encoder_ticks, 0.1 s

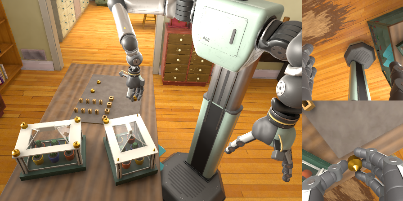R joints 87 60 -113 129 -71 -17 -42, 355 -272 147, -1 0 -100, -95 -32 1, 20, tips 0 -16 143, 23 11 144, 0 22 147, -23 10 144. L joints 145 60 -140 116 -80 22 -110, 448 382 377, -1 0 -100, 40 -92 0, 126, tips 0 76 145, 23 -74 147, 0 -74 147, -23 -74 147. Torso joints 923. Base. Camera 931 440 847, -56 -56 -61, -74 67 6
3039,2729,759,3517,1243,1858,1574,20,0,-16,143,23,11,144,0,22,147,-23,10,144,3697,2731,451,3364,1140,2297,795,126,0,76,145,23,-74,147,0,-74,147,-23,-74,147,923,0,0,2048

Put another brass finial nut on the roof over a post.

3075,2654,773,3504,1219,1904,1542,5,0,-7,140,23,11,144,0,6,142,-23,10,144,3696,2733,450,3365,1141,2296,794,126,0,76,145,23,-74,147,0,-74,147,-23,-74,147,923,0,0,2048
